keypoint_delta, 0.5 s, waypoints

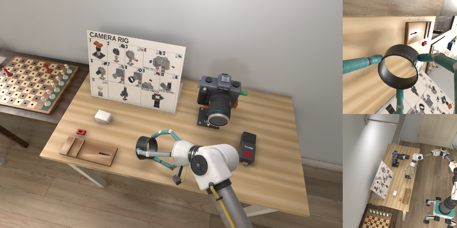R -65 672 265, -72 61 34, -38 -74 55, 77, tips 0 -44 199, 40 23 199, -39 23 199. Base. Camera 767, 2 85 53, 100 -2 0

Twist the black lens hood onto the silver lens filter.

R592559498409395471492441496t500529494i461477488m538476488 B500500500
